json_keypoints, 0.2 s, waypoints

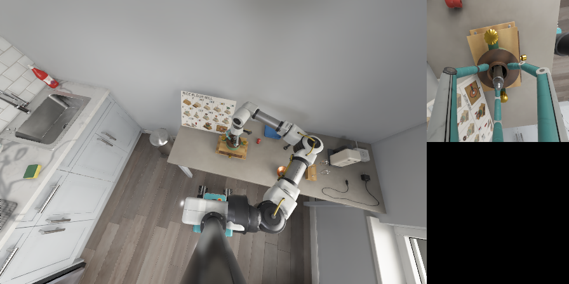R 488 -95 139, -1 0 -100, -68 73 1, 47, tips 0 -30 199, 28 15 199, -25 14 198. Base. Camera 42 0 1078, 40 5 -91, 11 -99 0
{"arm": {"points": [490.2, -94.6, 259.2, 511.5, -119.6, 139.0, 465.5, -70.3, 139.5], "thumb": [0.0, -30.4, 198.6], "index": [27.8, 15.0, 198.7], "middle": [-24.8, 13.7, 198.1]}, "base": [0.0, 0.0, 0.000]}

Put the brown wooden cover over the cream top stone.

{"arm": {"points": [491.5, -96.7, 257.1, 507.7, -116.3, 136.8, 471.7, -77.7, 137.3], "thumb": [1.0, -12.0, 194.3], "index": [1.6, -2.5, 189.7], "middle": [-2.5, 1.7, 190.4]}, "base": [0.0, 0.1, 0.000]}
